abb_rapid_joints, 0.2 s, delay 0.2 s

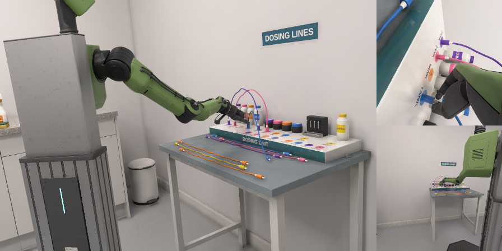R joints 32 37 53 -32 -36, 625 -626 881, 13 -83 -54, 98 17 -3, 3, tips 15 34 124, 16 59 125, 6 43 73, -10 40 65. Torso joints 695. Base. Camera -1065 -603 1220, 97 17 -19, 15 -98 -9
MoveAbsJ [31.9,36.9,53.1,-32.3,-35.6], vmax, fine, tool0;
g_MoveTo 2.8;
Set_thumb [15.1,33.5,124.3];
Set_index [15.8,59.1,125.4];
Set_middle [6.1,43.4,72.8];
Set_ring [-10.0,40.0,65.3];
Set_torso [695.5];
Set_base [0.0,0.0,0.0];

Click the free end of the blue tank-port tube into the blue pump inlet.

MoveAbsJ [26.4,37.1,65.5,-40.4,-32.2], vmax, fine, tool0;
g_MoveTo 11.4;
Set_thumb [15.1,27.5,124.3];
Set_index [14.6,65.3,125.5];
Set_middle [6.1,42.9,73.9];
Set_ring [-10.0,40.0,65.6];
